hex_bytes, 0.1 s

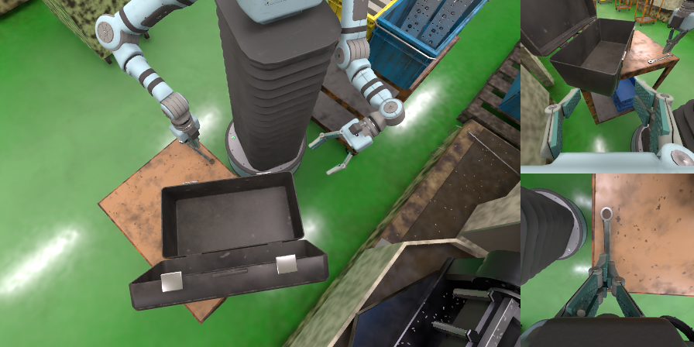R -232 864 438, 0 100 0, -64 0 -77, 0. L 203 745 328, -77 51 -39, -45 0 89, 86. Camera 1670, 1 94 35, 100 -1 0

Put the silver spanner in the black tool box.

80180280A800800800DFF800800800800800800493
